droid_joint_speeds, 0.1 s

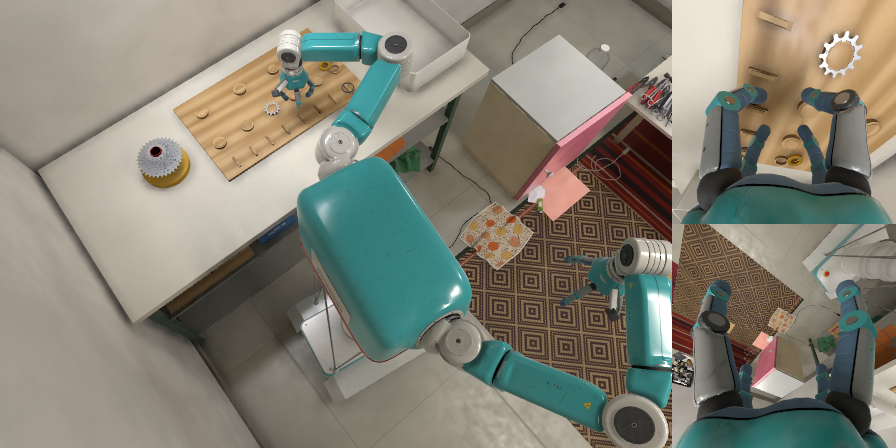R joints 113 84 -81 114 -60 98 145, 376 -304 282, 0 0 -100, 0 100 0, 126, tips 0 -73 123, 72 0 123, 0 72 123, -72 0 123. L joints 89 43 110 121 88 86 15, 98 619 87, 0 0 -100, -95 32 0, 53, tips 0 33 123, 33 0 123, 0 -33 123, -33 0 123. Torso joints 386. Base. Camera -237 -268 1332, 17 33 -93, 87 -49 -1

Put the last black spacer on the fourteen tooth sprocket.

[0.00, 0.00, 0.00, 0.00, 0.00, 0.00, 0.00, 0.00, 0.000, 0.000, 0.000, 0.000, 0.000, 0.000, 0.000, 0.000, 0.000, 0.000, 0.000, 0.000, 0.13, -0.55, 0.05, -0.21, 0.03, -0.05, 0.31, 0.58, 0.000, 0.000, 0.000, 0.000, 0.000, 0.000, 0.000, 0.000, 0.000, 0.000, 0.000, 0.000, 0.000, 0.000, 0.000, 0.00]
